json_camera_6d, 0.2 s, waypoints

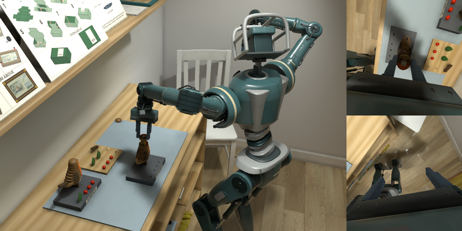R 417 -332 2046, -2 85 53, 74 -35 58, 110. L -131 88 1636, -8 94 34, -96 -17 24, 35. Base. Camera 1979, 2 -85 -53
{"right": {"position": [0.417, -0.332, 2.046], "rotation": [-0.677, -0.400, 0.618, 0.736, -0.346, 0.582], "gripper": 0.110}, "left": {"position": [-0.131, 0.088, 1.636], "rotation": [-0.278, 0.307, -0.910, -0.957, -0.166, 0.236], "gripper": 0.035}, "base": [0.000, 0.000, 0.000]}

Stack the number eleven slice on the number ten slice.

{"right": {"position": [0.417, -0.332, 2.046], "rotation": [-0.677, -0.400, 0.618, 0.736, -0.346, 0.582], "gripper": 0.110}, "left": {"position": [-0.131, 0.097, 1.641], "rotation": [-0.278, 0.307, -0.910, -0.957, -0.166, 0.236], "gripper": 0.026}, "base": [0.000, 0.000, 0.000]}
